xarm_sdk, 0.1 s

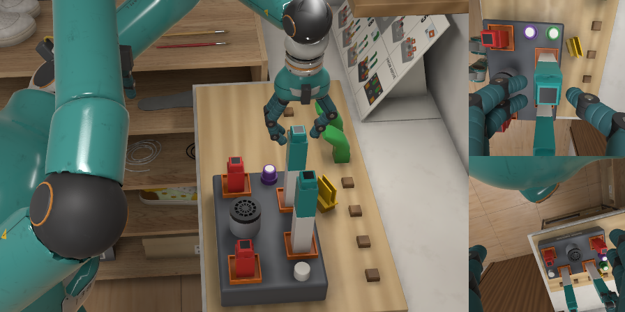R 216 44 400, 0 0 -100, 0 100 0, 126, tips 0 -75 146, 12 74 147, -12 74 147. L 485 214 259, 0 3 -100, 98 21 1, 41, tips 0 29 145, 12 -29 147, -12 -28 147. Base. Camera 495 -622 1030, -10 70 -71, 99 14 0
right.set_servo_cartesian([216.3, 44.0, 400.5, 179.9, 0.1, -179.9])
right.set_gripper_position(850)
right.move_thumb(0.0, -74.9, 145.6)
right.move_index(11.5, 73.6, 146.7)
right.move_middle(-11.5, 73.6, 146.7)
left.set_servo_cartesian([484.6, 214.4, 258.5, 179.3, -1.9, 102.4])
left.set_gripper_position(275)
left.move_thumb(0.0, 29.4, 145.5)
left.move_index(11.5, -28.6, 147.1)
left.move_middle(-11.5, -28.5, 146.8)
base.move(0.0, 0.0, 0.0)

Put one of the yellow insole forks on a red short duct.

right.set_servo_cartesian([216.4, 43.7, 400.6, 179.9, 0.1, -179.9])
left.set_servo_cartesian([484.9, 226.6, 291.5, 179.3, -1.9, 102.4])
left.set_gripper_position(277)
left.move_thumb(0.0, 29.9, 145.4)
left.move_index(11.5, -28.8, 147.0)
left.move_middle(-11.5, -28.6, 146.7)
